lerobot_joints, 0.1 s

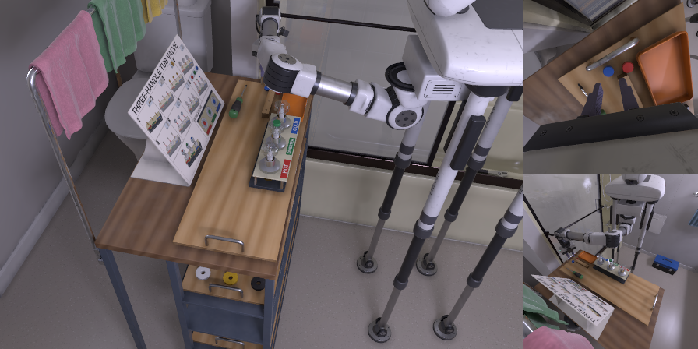R joints -3 107 94 96 74 85 27, 613 -374 87, 0 1 -100, -88 47 0, 30. Torso joints 596. Camera 663 1103 1096, -2 -69 -72, -100 1 2
{"j1.pos": -3.3, "j2.pos": 106.6, "j3.pos": 94.2, "j4.pos": 96.1, "j5.pos": 73.9, "j6.pos": 84.6, "j7.pos": 26.6, "grip.pos": 28, "t1.pos": 596.3}

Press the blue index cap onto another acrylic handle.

{"j1.pos": -2.6, "j2.pos": 105.6, "j3.pos": 95.1, "j4.pos": 95.6, "j5.pos": 74.9, "j6.pos": 83.3, "j7.pos": 25.9, "grip.pos": 28, "t1.pos": 596.3}
